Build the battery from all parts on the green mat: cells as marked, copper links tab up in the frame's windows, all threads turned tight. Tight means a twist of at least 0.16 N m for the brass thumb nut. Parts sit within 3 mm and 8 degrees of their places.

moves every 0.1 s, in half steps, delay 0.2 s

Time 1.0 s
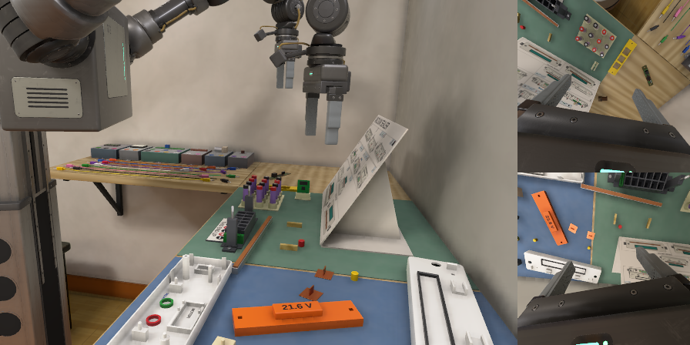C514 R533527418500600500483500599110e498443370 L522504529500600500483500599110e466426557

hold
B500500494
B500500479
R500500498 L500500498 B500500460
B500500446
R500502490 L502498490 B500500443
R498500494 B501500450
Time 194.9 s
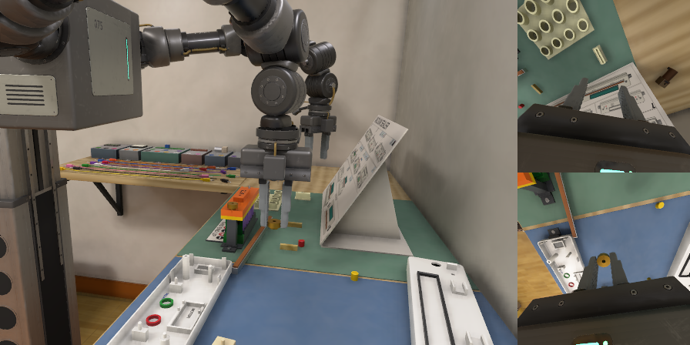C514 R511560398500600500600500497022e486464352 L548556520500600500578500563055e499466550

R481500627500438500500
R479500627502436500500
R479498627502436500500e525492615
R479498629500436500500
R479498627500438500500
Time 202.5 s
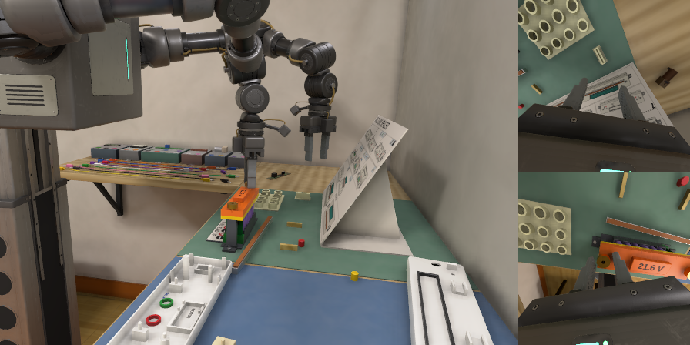C514 R499565473500600500541500409031e493461422 L548556520500600500578500563055e499466550

R500500500500374500500e502504496
R500498500500372500500e502502496
R500500500500372500500e500500500
R500500500500372500500e502502496
R500500498500372500500
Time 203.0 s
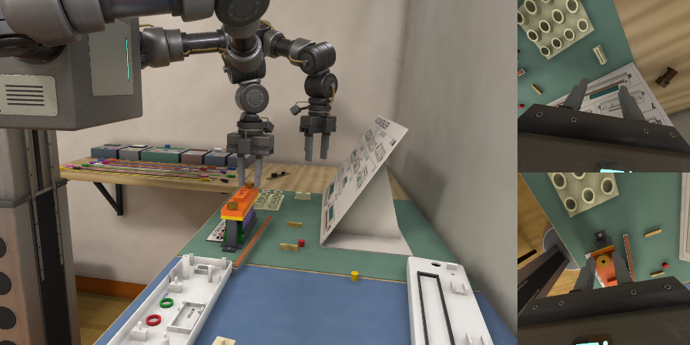C514 R499565473500600500598500479031e493461422 L548556520500600500578500563055e499466550

R498500500500370500500e500500500
R500500500500370500500e500502500
R500500500500372500500e500500500
R500498500500376500500
R500500500500390500500
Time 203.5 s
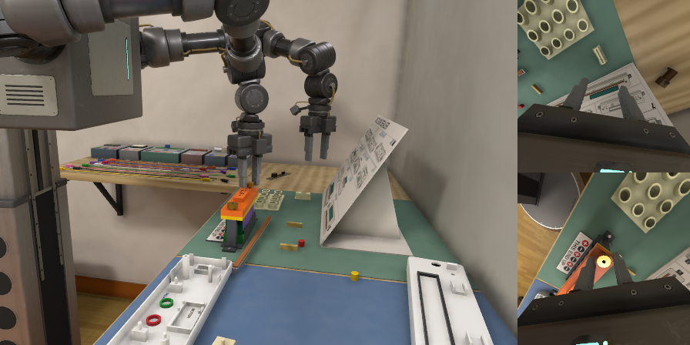C514 R499565473500600500567500574031e493461422 L548556520500600500578500563055e499466550

R500500500500410500500
R500500500500440500500
R500498498500466500483
hold
hold
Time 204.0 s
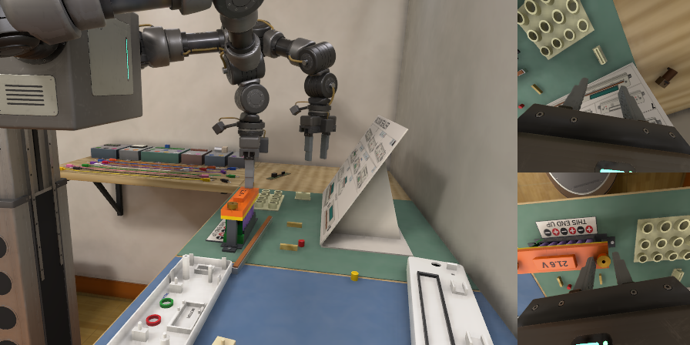C514 R499565473500600500498500600031e491457424 L548556520500600500578500563055e499466550

R500500500500500500500
hold
hold
R500500498500506500500
R500500498500528500490
R500500498500558500500
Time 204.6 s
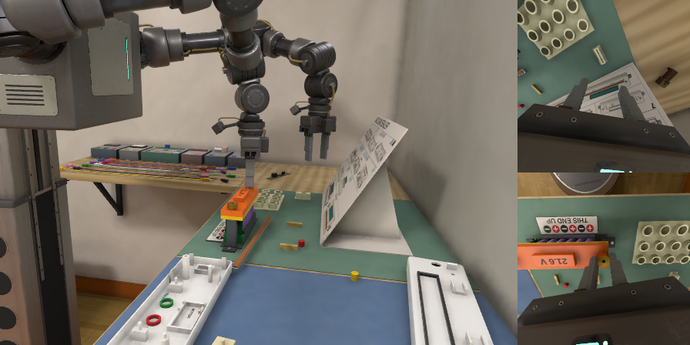C514 R499565473500600500497500600021e491457424 L548556520500600500578500563055e499466550

R500500498500590500500
R500500498500612500500
R500500498500624500500
R500500498500628500500
R500500498500628500500
